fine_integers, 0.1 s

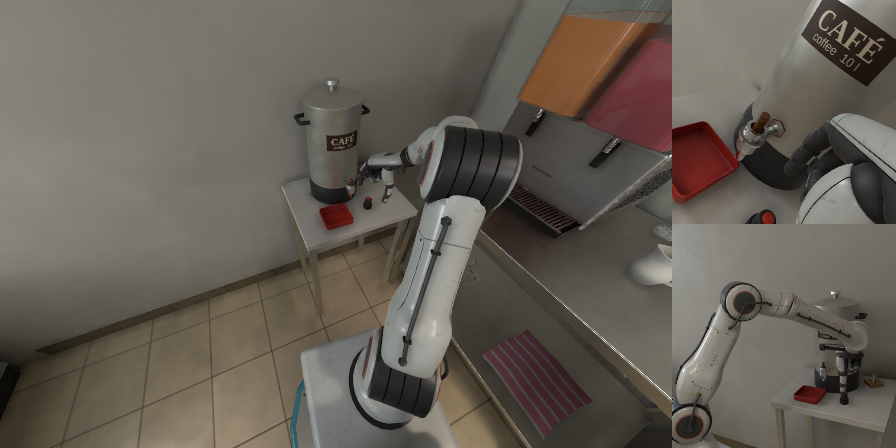R 652 -203 117, 6 11 -99, 88 46 11, 71, tips 21 2 176, 22 128 178, 9 62 105, -14 57 93, -30 55 85. Base. Camera 18 133 692, 64 -19 -74, -28 -96 0
65180,-20264,11713,-16149,-26796,-2021,7122,2123,229,17643,2172,12783,17765,869,6180,10516,-1402,5684,9341,-3003,5521,8485,0,0,0

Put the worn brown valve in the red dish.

64491,-19623,12780,-18912,-24002,-4201,5315,2123,1629,17643,2172,11383,17765,871,6179,10503,-1410,5701,9357,-2979,5563,8430,8,0,-2
